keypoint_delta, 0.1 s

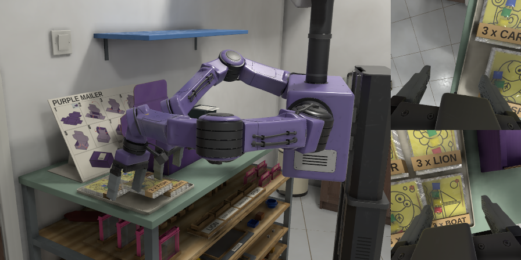R -87 472 1248, -12 97 22, 53 -12 84, 93. L -196 473 1074, -25 97 0, 53 13 84, 93. Base. Camera 536, 0 27 96, 100 0 0

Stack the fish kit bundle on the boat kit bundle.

R535499550499500494504500502 L536500553505500503498500497 B500500500
